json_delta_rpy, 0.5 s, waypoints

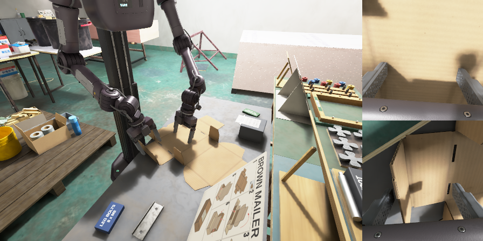R 418 -171 55, 27 21 -94, -1 98 22, 84. L 433 12 17, -1 -23 -97, 100 -6 0, 100. Base. Camera 951 -504 605, -59 58 -56, 70 71 0

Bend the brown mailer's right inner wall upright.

{"right": {"position": {"x": 4.2, "y": 11.9, "z": -29.2}, "rotation": {"roll": 0.1, "pitch": 2.9, "yaw": 0.3}}, "left": {"position": {"x": -3.4, "y": 0.8, "z": -11.1}, "rotation": {"roll": -0.1, "pitch": 0.2, "yaw": 0.0}}, "base": {"forward": 0.2, "left": -0.3, "turn_left": 0.0}}
